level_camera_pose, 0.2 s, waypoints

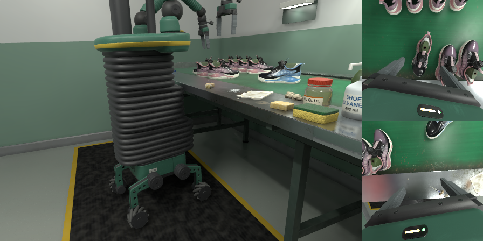R 257 -78 1391, 0 100 0, 51 0 -86, 110. L 201 -7 1930, 15 99 3, 18 0 -98, 110. Base. Camera 989, -1 30 95, 100 4 0
R564480598500600500551500414110 L550498733515599503518500402110 B500500500

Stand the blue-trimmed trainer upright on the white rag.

R564481598500600500551500414110 L550497733515599503518500402110
